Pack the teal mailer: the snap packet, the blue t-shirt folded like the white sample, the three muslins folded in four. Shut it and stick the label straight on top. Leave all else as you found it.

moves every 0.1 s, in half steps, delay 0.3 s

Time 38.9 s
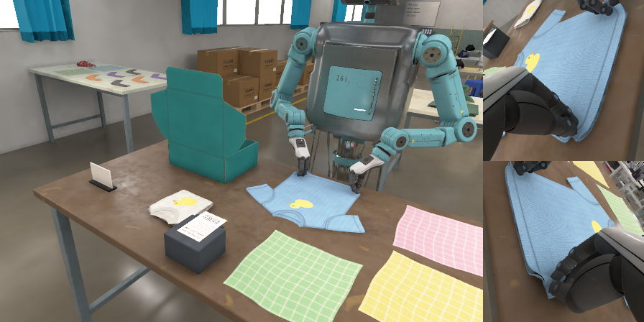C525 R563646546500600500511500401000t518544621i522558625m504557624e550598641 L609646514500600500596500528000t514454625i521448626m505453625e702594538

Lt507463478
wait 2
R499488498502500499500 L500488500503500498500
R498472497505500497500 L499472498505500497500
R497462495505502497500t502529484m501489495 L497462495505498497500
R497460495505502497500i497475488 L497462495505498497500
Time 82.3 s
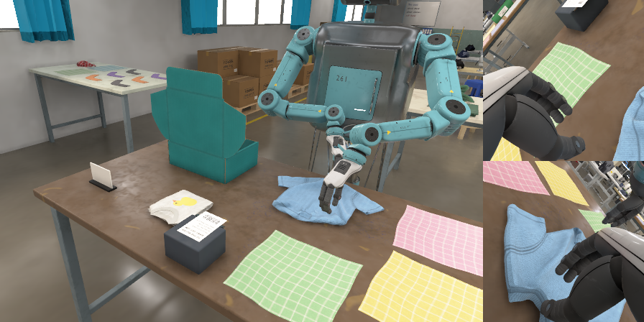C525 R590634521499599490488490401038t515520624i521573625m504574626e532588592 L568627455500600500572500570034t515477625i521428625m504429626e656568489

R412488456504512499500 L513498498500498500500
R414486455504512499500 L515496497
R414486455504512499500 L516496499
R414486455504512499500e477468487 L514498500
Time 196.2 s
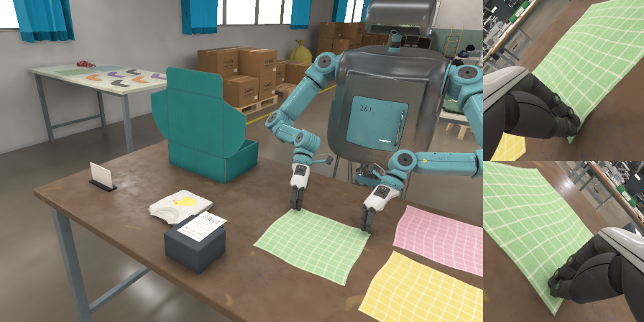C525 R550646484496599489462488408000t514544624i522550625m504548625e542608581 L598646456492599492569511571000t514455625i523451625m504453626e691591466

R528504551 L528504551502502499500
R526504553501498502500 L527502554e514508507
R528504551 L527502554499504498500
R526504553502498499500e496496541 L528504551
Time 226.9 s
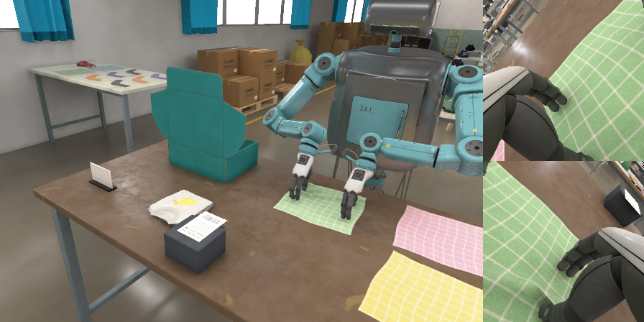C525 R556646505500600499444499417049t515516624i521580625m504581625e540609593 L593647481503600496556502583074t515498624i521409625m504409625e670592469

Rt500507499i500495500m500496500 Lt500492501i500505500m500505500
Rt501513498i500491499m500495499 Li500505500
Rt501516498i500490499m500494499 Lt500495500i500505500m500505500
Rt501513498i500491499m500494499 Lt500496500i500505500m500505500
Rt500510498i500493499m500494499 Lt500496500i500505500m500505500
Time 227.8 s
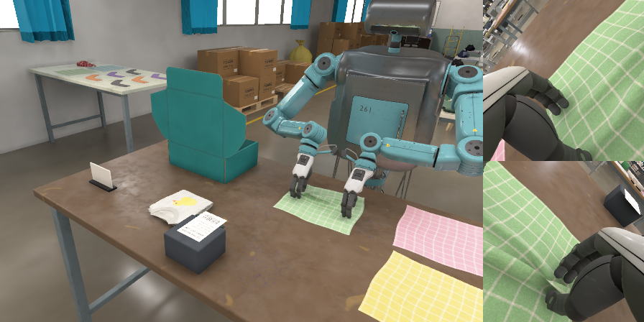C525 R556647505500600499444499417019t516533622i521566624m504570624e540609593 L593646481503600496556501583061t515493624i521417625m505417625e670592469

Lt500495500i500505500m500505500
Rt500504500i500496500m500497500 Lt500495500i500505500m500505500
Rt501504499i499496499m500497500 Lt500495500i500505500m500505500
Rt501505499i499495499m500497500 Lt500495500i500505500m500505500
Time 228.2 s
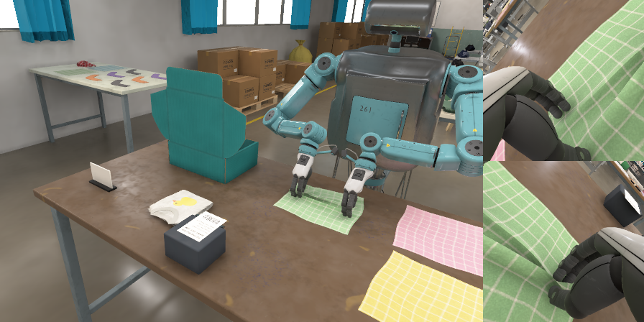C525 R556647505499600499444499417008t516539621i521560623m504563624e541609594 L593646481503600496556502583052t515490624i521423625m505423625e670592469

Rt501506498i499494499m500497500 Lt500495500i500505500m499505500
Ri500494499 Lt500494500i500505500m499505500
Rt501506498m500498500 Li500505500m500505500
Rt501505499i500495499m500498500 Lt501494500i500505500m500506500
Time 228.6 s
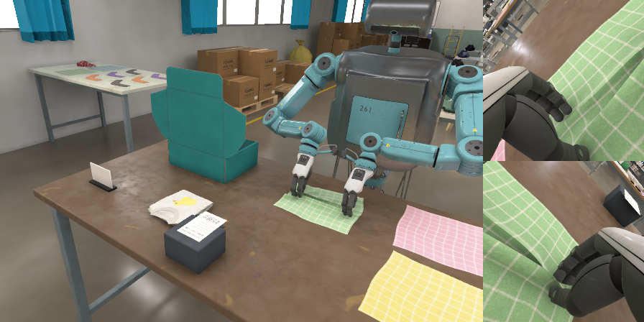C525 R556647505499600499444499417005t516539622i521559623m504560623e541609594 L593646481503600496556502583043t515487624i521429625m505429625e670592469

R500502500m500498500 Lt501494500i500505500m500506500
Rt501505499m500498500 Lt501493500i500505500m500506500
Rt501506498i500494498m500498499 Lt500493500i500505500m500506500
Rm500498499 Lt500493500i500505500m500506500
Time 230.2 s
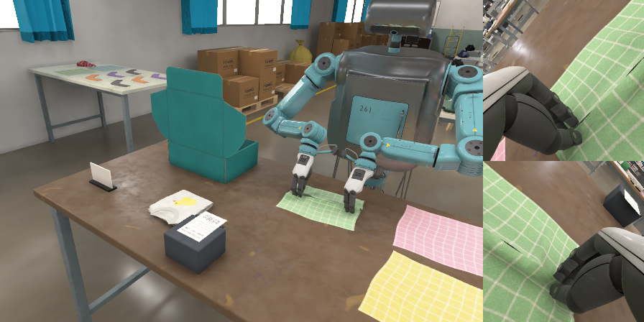C525 R556647505499600498444498417000t516543622i520556624m504554624e540609594 L593646481503600496556502583001t515468625i521450625m504452626e670592469

Lm500507497
hold
hold
Li497510496
hold
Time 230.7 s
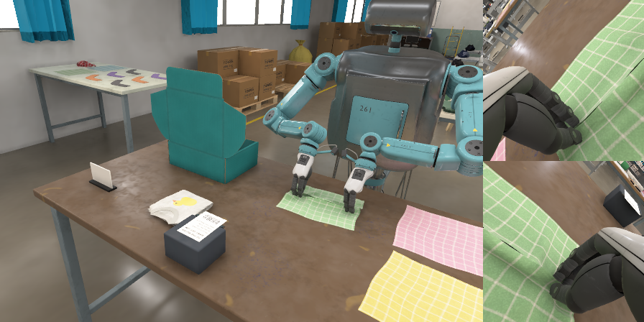C525 R556647505499600498444498417000t516543622i520556624m504554624e540609594 L593646481503600496556502583000t516467625i522451625m504452626e670592469

hold
hold
hold
Lt501481494
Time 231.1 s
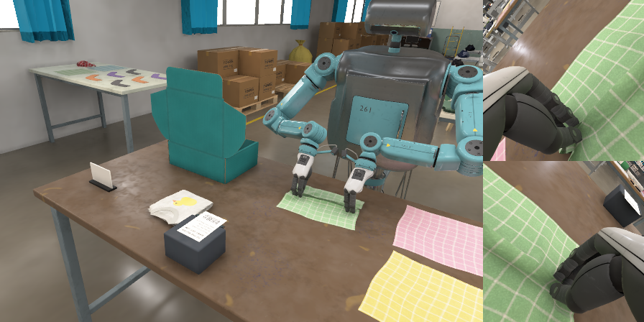C525 R556647505499600498444498417000t516543622i520556624m504554624e540609594 L593646481503600496556502583000t516466625i521452625m503454625e670592469

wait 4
R500502500498500501500 Li499511496
L500504500497500499500
hold
hold
hold
L502504499498500501500
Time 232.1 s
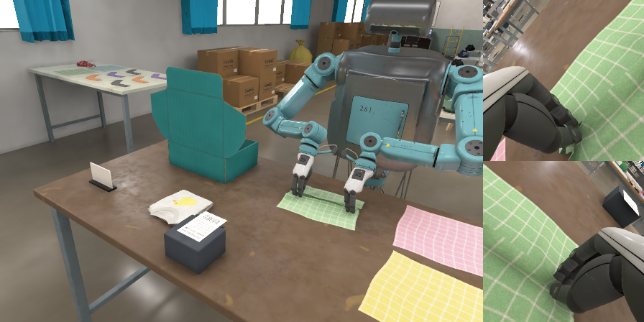C525 R556647505499600498444497417000t516543622i520556624m504554624e541609594 L592646481503600495556502583000t516466625i520452625m503454625e670592469

R500504500498500501500
hold
R498502501499500503500 L501504502498500501500
R498502501499500503500
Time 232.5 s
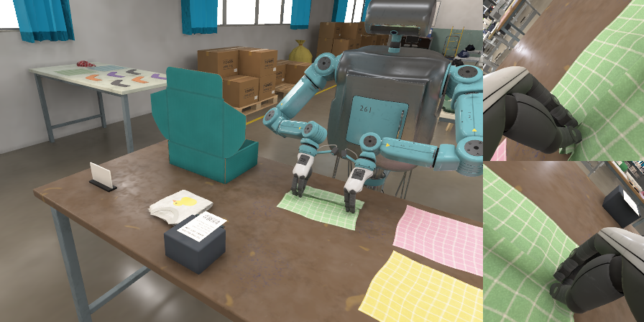C525 R556647505499600498444497417000t516543622i520556624m504554624e541609594 L592646481502600494556504583000t516466625i520452625m503454625e670592470

R500504500497500502500 L502506499497500502500
L502506499497500502500
R498502501497500502500 L503506501497500502500
hold
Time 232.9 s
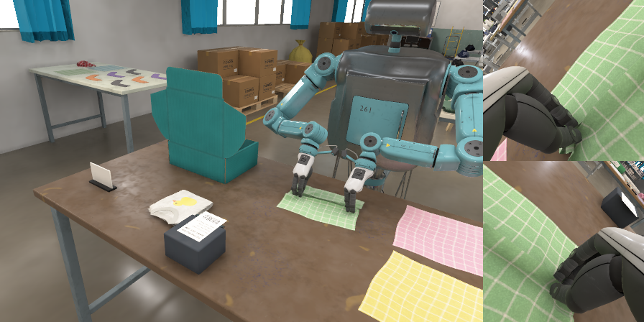C525 R556647505497600496445495417000t516543622i520556624m504554624e541609594 L592646481501600493556505583000t516466625i520452625m503454625e670593470

hold
L500506500
hold
hold
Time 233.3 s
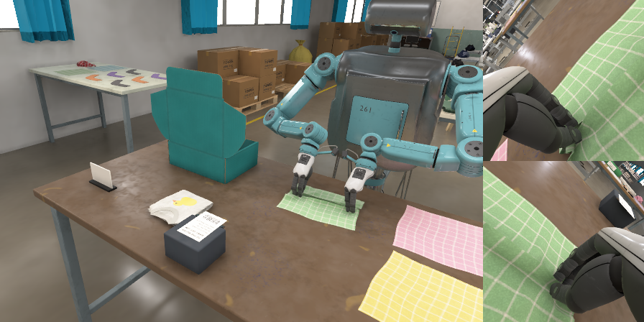C525 R556647505496600494445493417000t516543622i520556624m504554624e541609595 L593646481500600491556507583000t516466625i520452625m503454625e671593470

R501494497 L500496500
R502482496 L497484499
R500472493502500499500 L493472497503500501500
R498466494505500497500 L495468496508500502500
R498466494508500494500 L497468495513500501500e503478486
R498468494508500494500 L497470495512500499500
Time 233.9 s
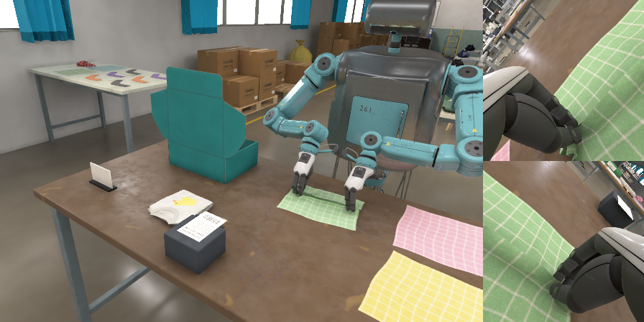C525 R556644505497600495445493417000t516543622i520556624m504554624e541609595 L592644481500600492556507583000t516466625i519452625m503454625e670593469

R498480497 L498480497507500500500
hold
hold
hold
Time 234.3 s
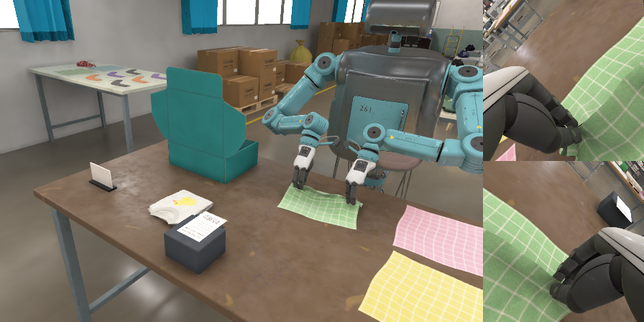C525 R556637504500600499444499417000t516543622i520556624m504554624e539607590 L591637480500600499556501583000t516466625i519452625m503454625e671589467

R497478495497498502500 L497476495497502502500
R493452490493496504500 L493452490495504503500
R492440488493496504500 L492440488493504504500
R491442487493496504500 L492442488491504504500
R487444480492498506500 L487444480491502504500
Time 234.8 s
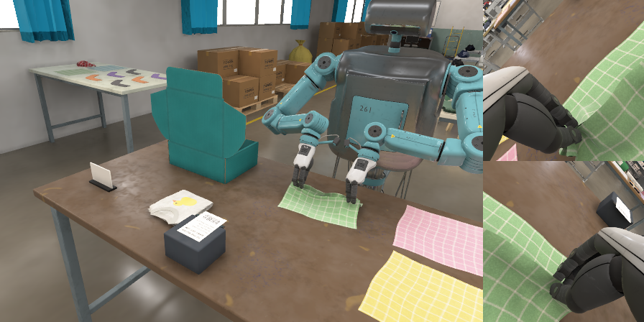C525 R556636504499600499445499417000t516543622i520556624m504554624e539607589 L591635480499600499556501583000t516466625i519452625m503454625e671588466

R481446472492500506500 L481446472492502506500e491468487
R478448467492500506500 L478448467492500506500e491466487
R478452467493500504500 L478452467493500504500
R479470469495500503500 L479470469495500503500
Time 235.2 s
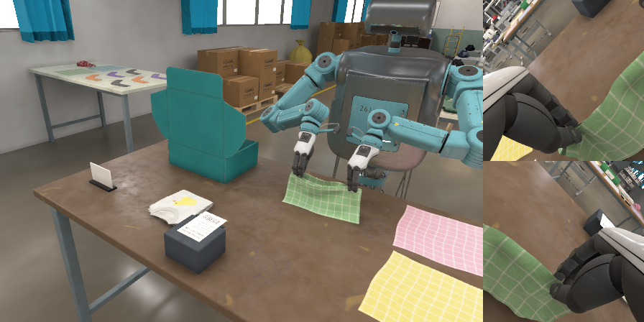C525 R553623500496600493447492415000t516543622i520556624m504554624e536604585 L589623476496600493558508581000t516466625i519452625m503454625e670583464

R479490469497500502500e493486483 L478490467497500502500
R478500467497500502500 L478498467497500502500
R478500467497500502500 L479500469497500502500
R480500467497500502500 L479500469497500502500
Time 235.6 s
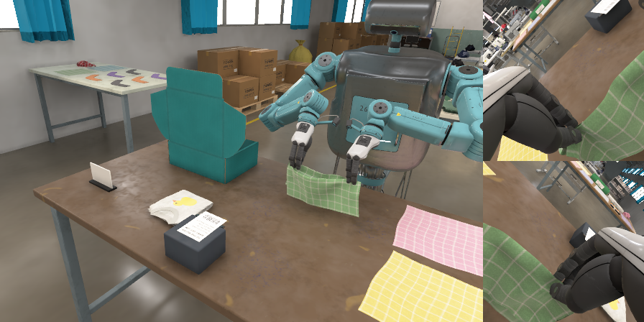C525 R548614493493599488447486416000t516543622i520556624m504554624e535600579 L584613469492599488558514580000t516466625i519452625m503454625e668577462

R481500469497500502500 L481500469497500502500
R488500482 L489500481
L496500493
hold
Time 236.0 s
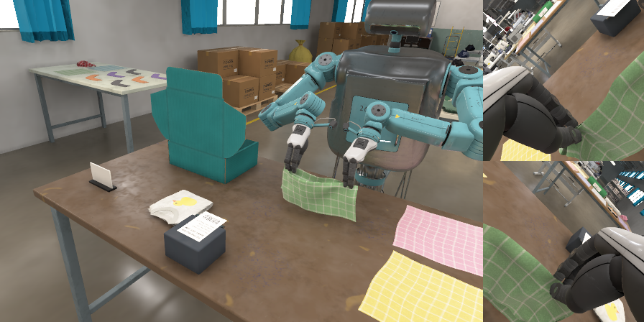C525 R544614486491599487448484416000t516543622i520556624m504554624e534598576 L579613462491599486558516580000t516466625i519452625m503454625e667576462

R500500500
hold
hold
hold
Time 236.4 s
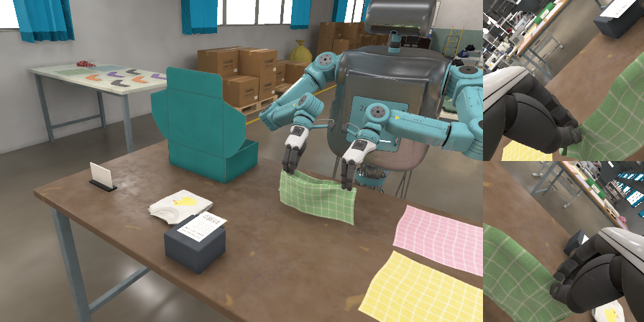C525 R542613484491599486448483416000t516543622i520556624m504554624e534598574 L578613460491598485558517580000t516466625i519452625m503454625e666576462

hold
hold
hold
hold
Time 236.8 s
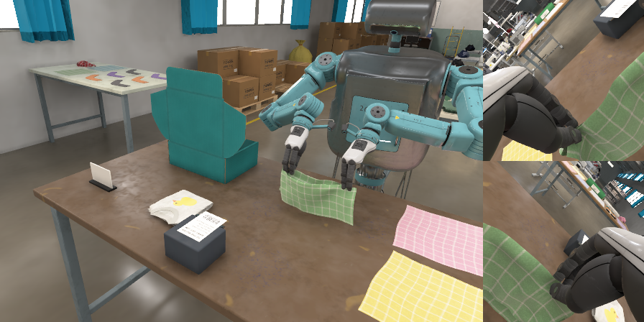C525 R542614484491599486448483416000t516543622i520556624m504554624e535598574 L578613460490598485558518580000t516466625i519452625m503454625e666576462

hold
hold
hold
hold
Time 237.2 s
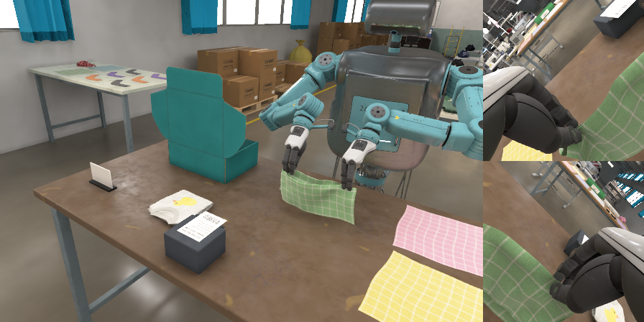C525 R542614484491599486448483416000t516543622i520556624m504554624e535598574 L578613460491598485558517580000t516466625i519452625m503454625e666576462

hold
hold
hold
hold
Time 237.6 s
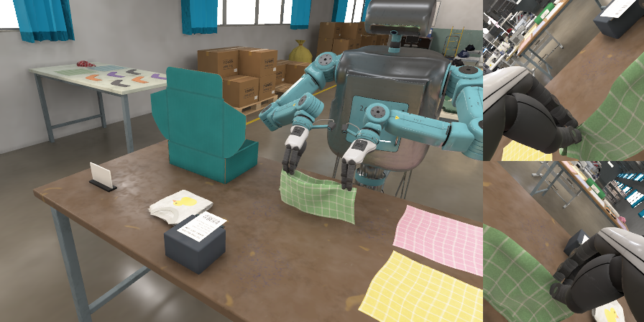C525 R542614484491599486448483416000t516543622i520556624m504554624e535598574 L578613460491598485558517580000t516466625i519452625m503454625e666576462

hold
hold
hold
hold
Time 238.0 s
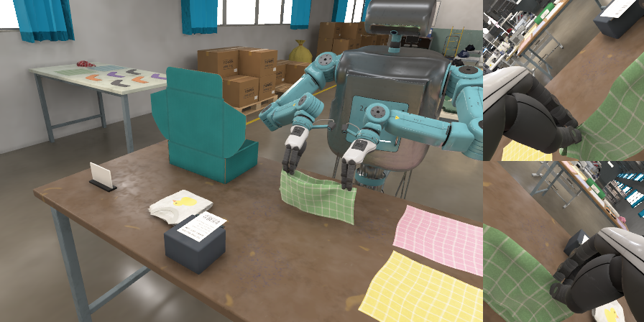C525 R542614484491599486448483416000t516543622i520556624m504554624e535598574 L578613460491598485558517580000t516466625i519452625m503454625e666576462

R515498522502498499500 L515498522503500498500
R528496541505498497500 L529498543505502497500e509500496
R533496552507498496500 L533496552507502496500e509500496
R535496551507500496500 L534496550507502496500e507502500
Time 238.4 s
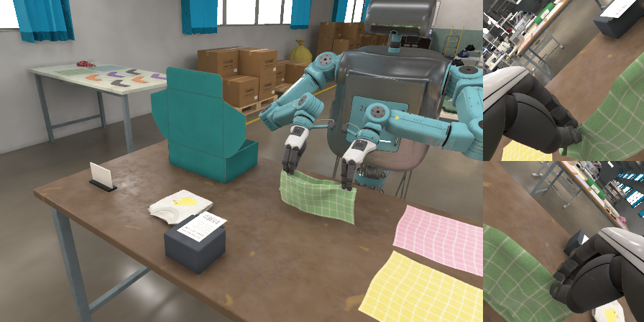C525 R542613484491599486448483416000t516543622i520556624m504554624e535598574 L578613460491599485558517580000t516466625i519452625m503454625e666576462

R535496551508500497500 L534496550507502496500e506504501
R535498551509498496500 L535498551507500496500e503506501
R533502548507498496500 L533500548507500496500e501508502
R529504543507500496500 L529504546507500496500e499508503
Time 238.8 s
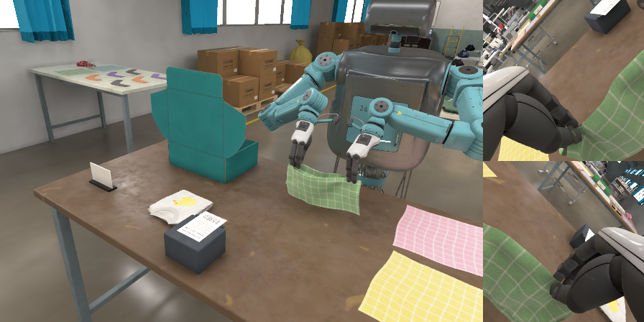C525 R550613495493599490448488415000t516543622i520556624m504554624e534599579 L585612471493599490559512580000t516466625i519452625m503454625e668576462

R528506541507500496500 L527504544507500496500
R528506541505500497500 L527506544
R529506543505500497500 L528506541505500497500
R529506543505500497500 L528506541507500496500
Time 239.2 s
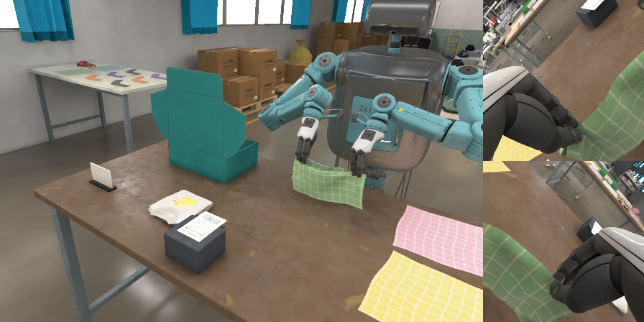C525 R557613505496600494449493414000t516543622i520556624m504554624e534601582 L592613481496600495560507580000t516466625i519452625m503454625e669578462

R528506541507500496500 L529506543507500496500e492498503
R521504531 L528506541504500495500e489486498
R511502517 L517504525e492488498
R502502503 Le497496499
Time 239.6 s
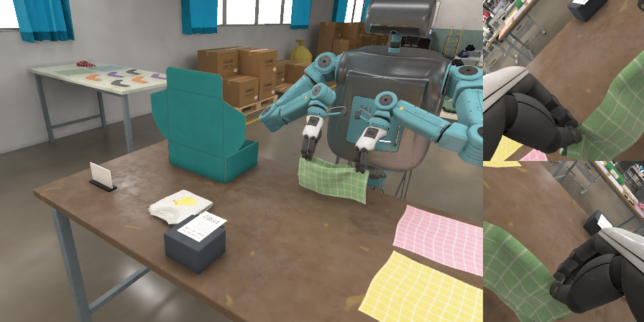C525 R563614514499600497449497414000t516543622i520556624m504554624e535603585 L598614490498600499560502580000t516466625i519452625m503454625e668581463

hold
hold
hold
hold
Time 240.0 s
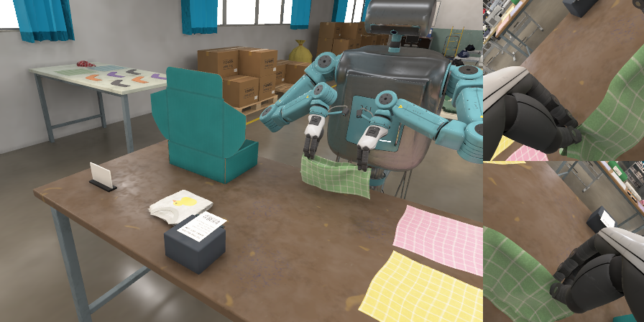C525 R565615518500600499449499414000t516543622i520556624m504554624e536604587 L602615495500600500560500580000t516466625i519452625m503454625e667579463

hold
hold
hold
hold
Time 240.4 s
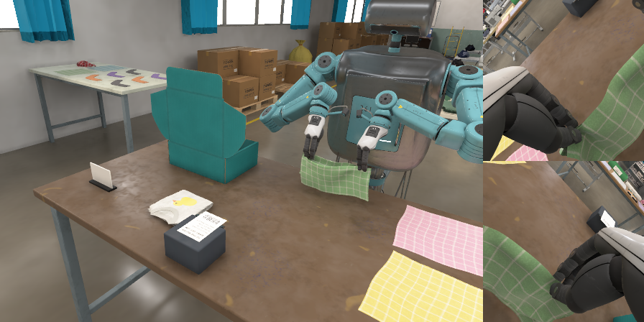C525 R565615517500600499449499414000t516543622i520556624m504554624e536604587 L601615495500600500560500580000t516466625i519452625m503454625e667579463

hold
hold
hold
hold
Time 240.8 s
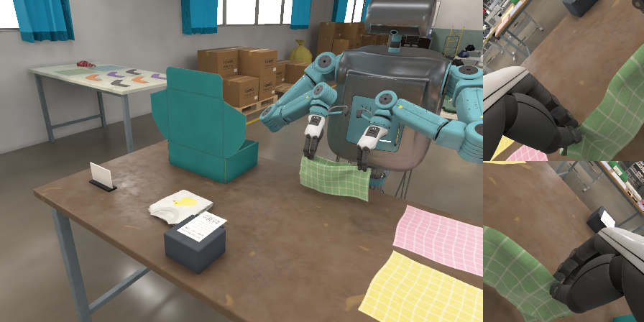C525 R565615517500600499449499414000t516543622i520556624m504554624e536604587 L601615495500600500560500580000t516466625i519452625m503454625e667579463

hold
hold
hold
hold
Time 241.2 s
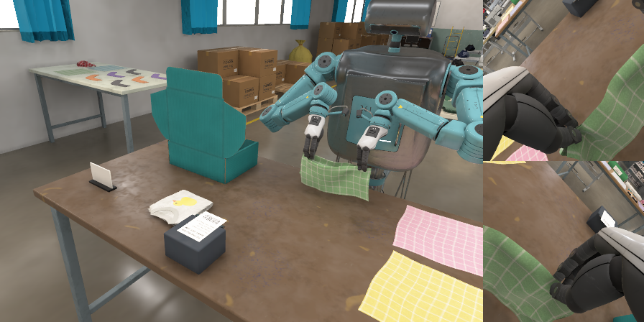C525 R565615517500600499449499414000t516543622i520556624m504554624e536604587 L601615495500600500560500580000t516466625i519452625m503454625e667579463

hold
hold
hold
hold
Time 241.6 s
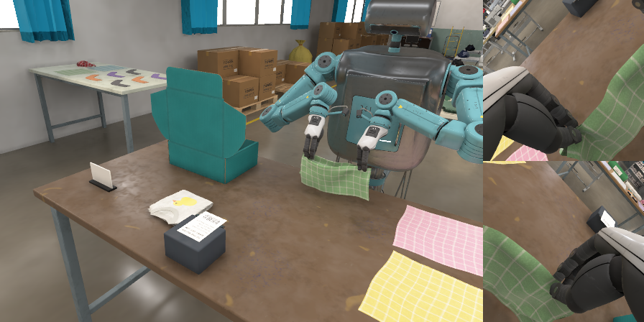C525 R565615517500600499449499414000t516543622i520556624m504554624e536604587 L601615495500600500560500580000t516466625i519452625m503454625e667579463

hold
hold
hold
hold
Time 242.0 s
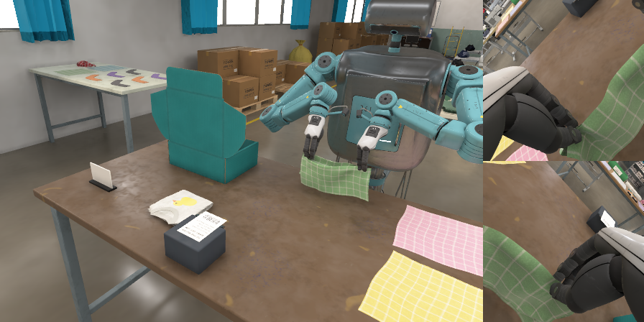C525 R565615517500600499449499414000t516543622i520556624m504554624e536604587 L601615495500600500560500580000t516466625i519452625m503454625e667579463

R492514488504500499500 L487516485502502499500
R484530477506500498500 L476532468504502499500
R480538470505500497500 L474538462505500497500
R478538471503500498500 L479538466503500498500
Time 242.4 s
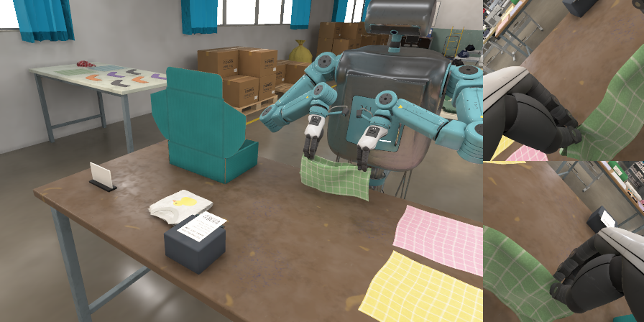C525 R565615517500600499449499414000t516543622i520556624m504554624e536604587 L601615495500600500560500580000t516466625i519452625m503454625e667579463

R478538471503500498500 L480536470503500498500
R480538470503500498500 L480536470503500498500
R481536469503500498500e497498495 L480536470504500499500
R480534470e497498492 L480536470504500499500
